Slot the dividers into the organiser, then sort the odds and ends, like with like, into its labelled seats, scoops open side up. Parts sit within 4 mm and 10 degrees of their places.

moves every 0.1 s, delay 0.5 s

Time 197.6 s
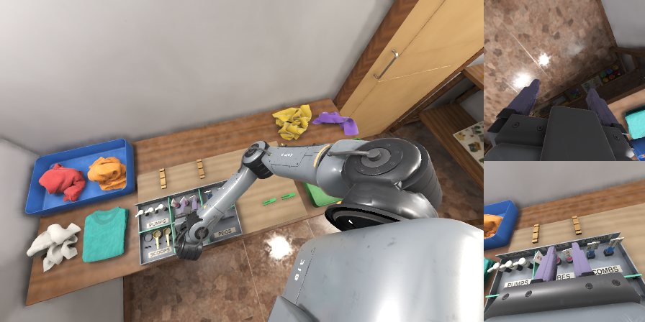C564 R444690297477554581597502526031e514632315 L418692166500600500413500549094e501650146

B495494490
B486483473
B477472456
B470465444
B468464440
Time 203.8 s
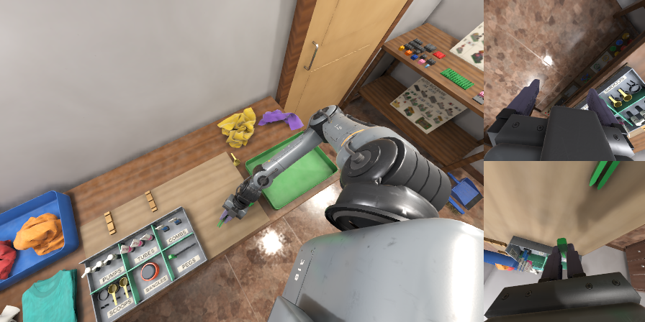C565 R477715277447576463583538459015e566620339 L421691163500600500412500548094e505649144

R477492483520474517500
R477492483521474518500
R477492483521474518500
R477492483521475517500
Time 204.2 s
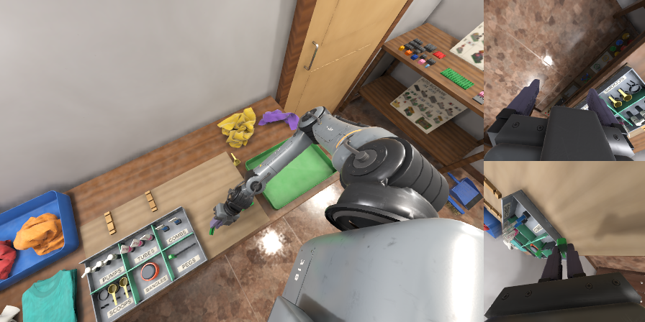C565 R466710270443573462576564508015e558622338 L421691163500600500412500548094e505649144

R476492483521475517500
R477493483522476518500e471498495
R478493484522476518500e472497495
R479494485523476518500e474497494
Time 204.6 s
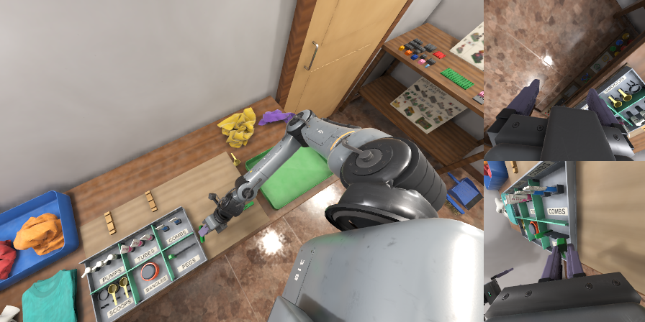C565 R456707262440569460544570556015e548624337 L421691163500600500412500548094e505649144

R481496486523477518500
R483498487522478518500
R485500489521479517500
R487502491517483513500
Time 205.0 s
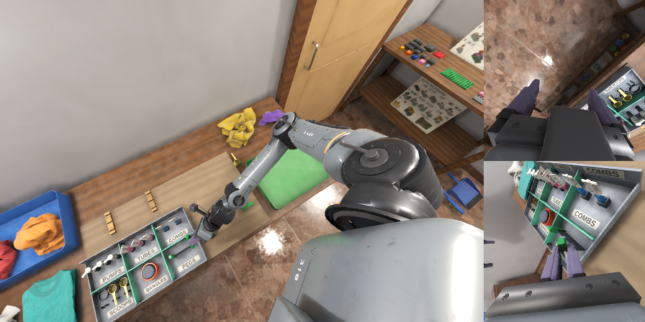C565 R446703254436565459500552585015e536623334 L421691163500600500412500548094e505649145

R491505493513488509500
R495509496507493505500
R499512498503498502500
R500508500
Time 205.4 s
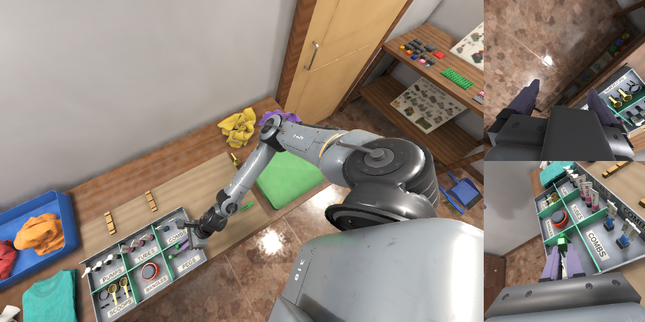C565 R438702249433561459459516590015e525622331 L421691163500600500412500548094e505649145

R501503500500500500500
hold
hold
hold
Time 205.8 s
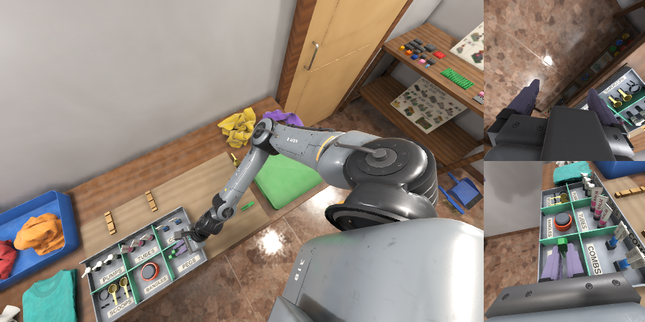C565 R435706247432560458448500585015e521623328 L421691163500600500412500548094e505649145

hold
hold
R500501500
R500506500
R500512500
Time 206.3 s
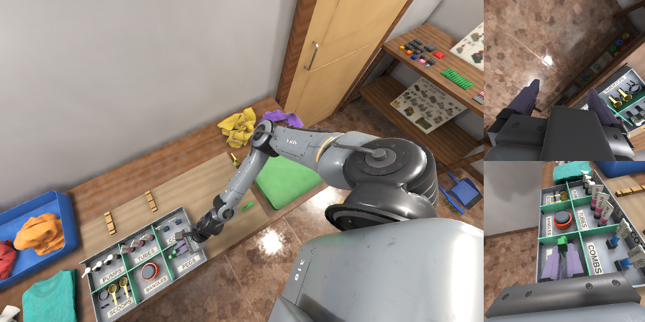C565 R435707247432560458448500585015e521624327 L421691163500600500412500548094e505649145

R500515500
R500515499
R501515499
R501514500
R500511500
R500508500
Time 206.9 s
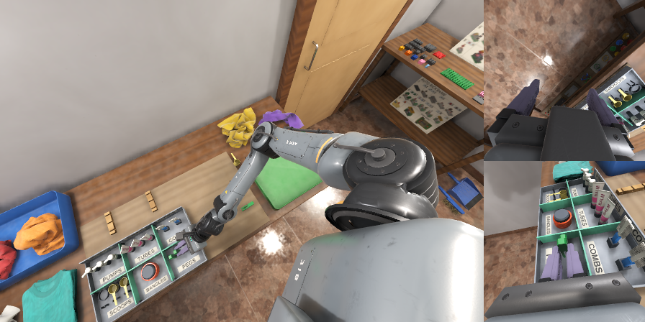C565 R435710247432561458448501585015e521625325 L421691163500600500412500548094e505649145

R500504500
hold
hold
R501500501
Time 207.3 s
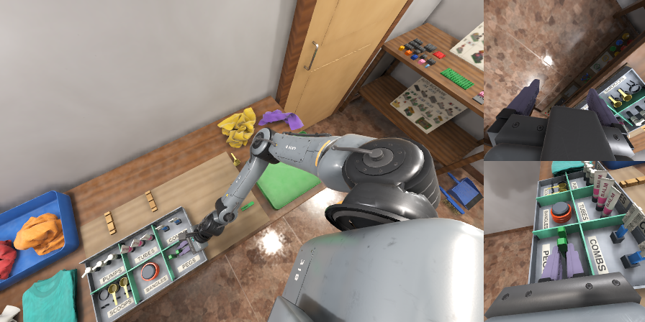C565 R436717247432561458448500585015e521628322 L421691163500600500412500548094e505649145

R501496501
hold
hold
hold
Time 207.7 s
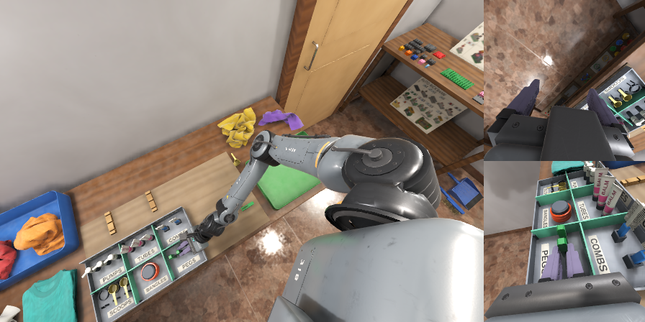C565 R435717246432560458448500585015e521629321 L421691163500600500412500548094e505649145

hold
R501500501501500499500
R501504500
R500507500
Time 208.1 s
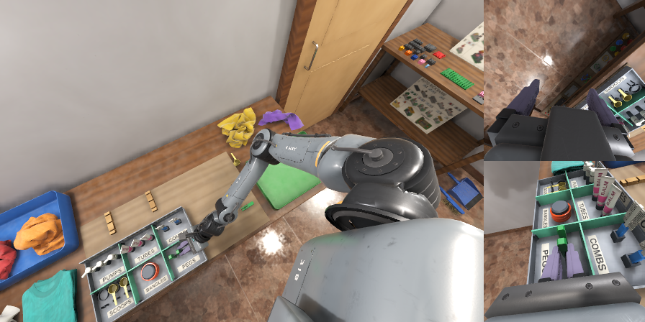C565 R436716247432561458448500585015e521628322 L421691163500600500412500548094e505649145

hold
hold
R501500500
R501497500
R501496500
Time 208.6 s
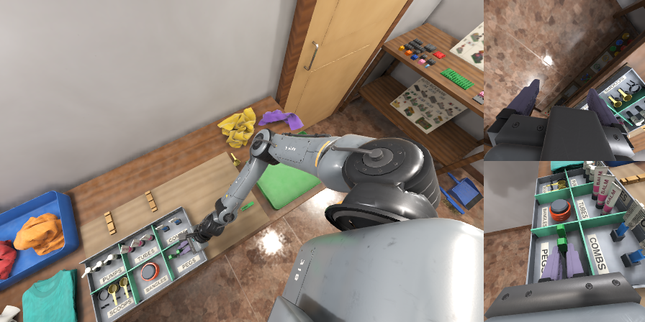C565 R436717247432561459448500585015e521628322 L421691163500600500412500548094e505649145

hold
hold
hold
R499500500
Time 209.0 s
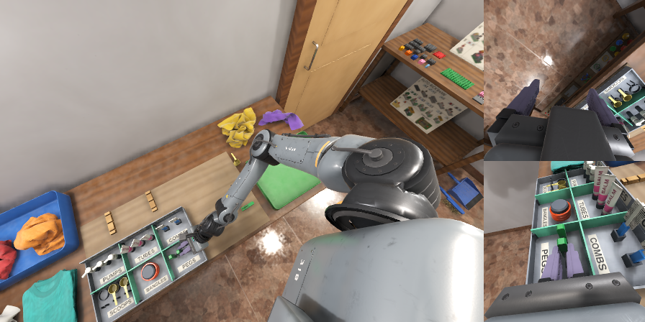C565 R436717247433561459448500585015e521628322 L421691163500600500412500548094e505649145

R498500499
R498503499
R500507500
R501506500
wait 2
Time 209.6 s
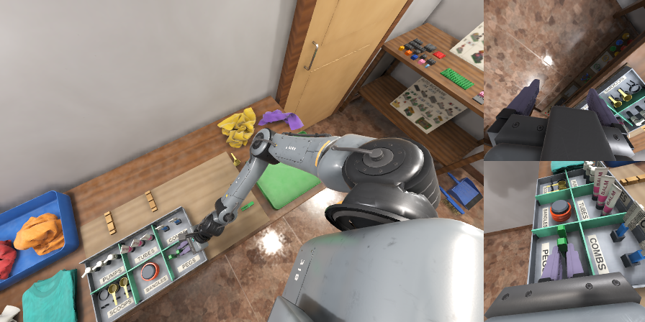C565 R436716247433562459448500585015e521628322 L421691163500600500412500548094e505649145

R501500500
R501497500
R501496501
hold
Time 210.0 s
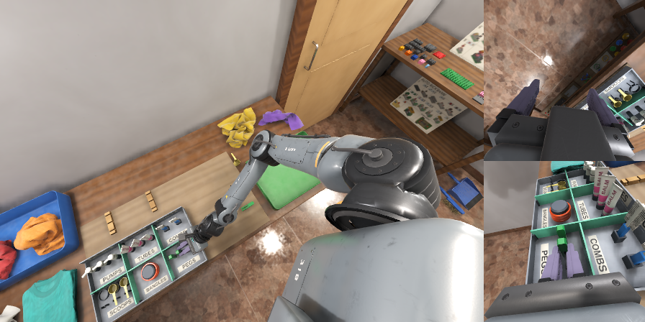C565 R435717246432561458448500585015e521628321 L421691163500600500412500548094e505649145

hold
hold
R501500500
R502500501
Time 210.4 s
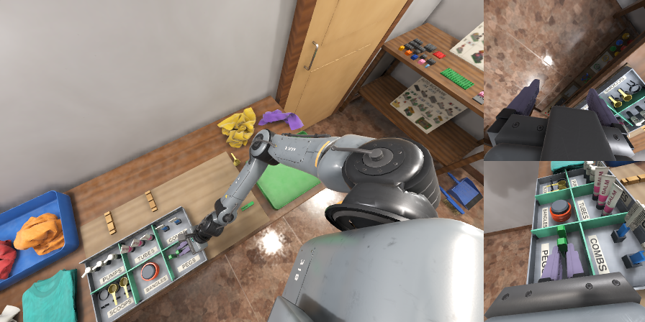C565 R435716246433562459448500585015e521628322 L421691163500600500412500548094e505649145

R502504501
R501507501
R500505500
hold
R500500500
hold
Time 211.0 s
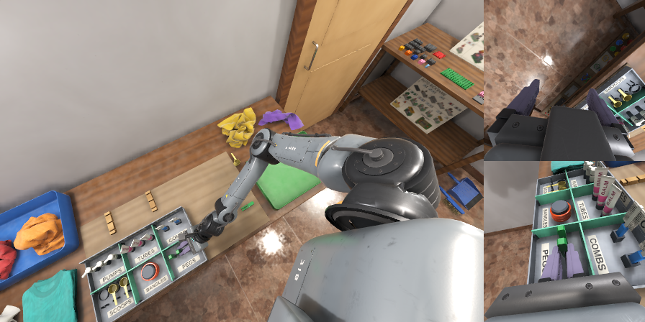C565 R436716247433562459448500585015e521628322 L421691163500600500412500548094e505649145

hold
R498501499
R497502499500500500510
R497502499
hold
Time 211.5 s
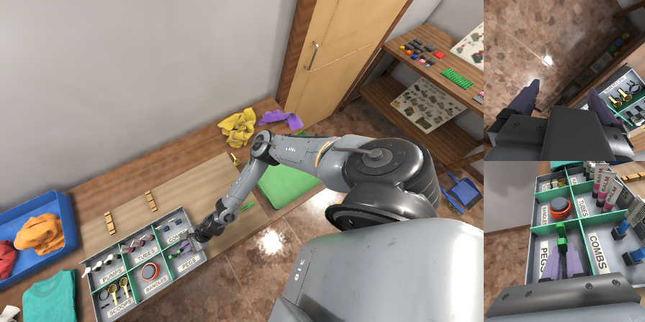C565 R436718247433562459448500585015e521628322 L421691163500600500412500548094e505649145

hold
R499500499
hold
hold
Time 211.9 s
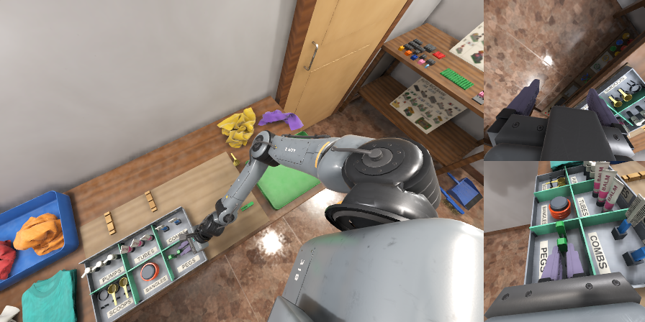C565 R436719247433562459448500585015e521629321 L421691163500600500412500548094e505649145

hold
hold
hold
hold
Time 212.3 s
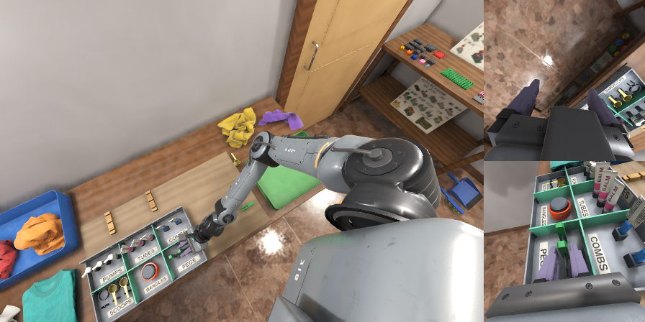C565 R435719247433562459448500585025e521629321 L421691163500600500412500548094e505649145

hold
hold
R508493504
R515486509499500499500
